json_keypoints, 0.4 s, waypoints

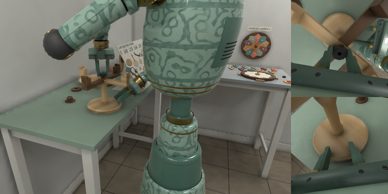R 297 111 35, 41 72 -56, 87 -49 0, 44. L 331 169 170, -1 0 -100, -73 -68 0, 32. Base. Camera -398 754 434, 58 -72 -38, -77 -63 2
{"right": {"points": [247.7, 24.8, 102.7, 268.8, 126.8, 34.9, 324.5, 95.1, 35.0]}, "left": {"points": [331.6, 168.6, 290.1, 312.0, 150.8, 170.2, 349.9, 186.2, 170.0]}, "base": [0.0, 0.0, 0.000]}

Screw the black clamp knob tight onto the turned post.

{"right": {"points": [248.2, 24.1, 99.5, 269.3, 125.2, 30.6, 325.0, 93.4, 30.8]}, "left": {"points": [331.9, 167.9, 289.7, 321.0, 168.0, 169.8, 341.0, 167.3, 169.7]}}
